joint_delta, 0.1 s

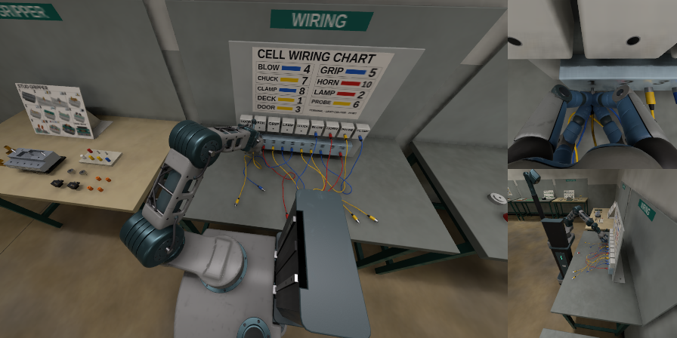R joints 6 112 44 87 -17 14 117, 29 -582 87, -1 -62 -78, -70 56 -44, 6, tips 0 -10 154, 8 0 153, 0 15 155, -15 0 155. Torso joints 591. Base. Head -83 52. Camera -51 89 736, 7 -62 -78, -99 -12 0

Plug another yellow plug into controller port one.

R508489503488500504504494t500515490i477500483m500472481r528500481 B500500500
